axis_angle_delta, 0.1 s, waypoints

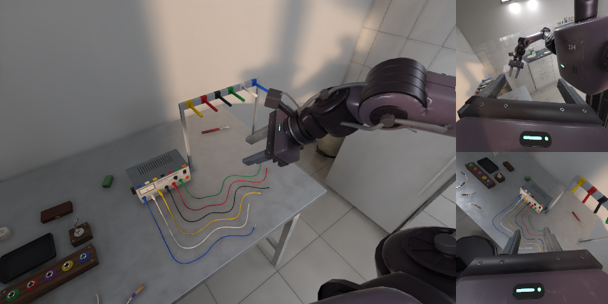R 425 -273 336, 59 37 -72, 74 -61 28, 47. L 332 165 491, -23 -97 -7, -90 24 -36, 110. Camera 124 -41 686, 63 -36 -69, -50 -87 0

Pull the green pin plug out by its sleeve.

right position: 1.7 0.9 -2.2; rotation: 0.56 -0.26 -0.78 4.3
left position: 0.0 0.0 0.0; rotation: -0.33 -0.67 -0.66 0.1
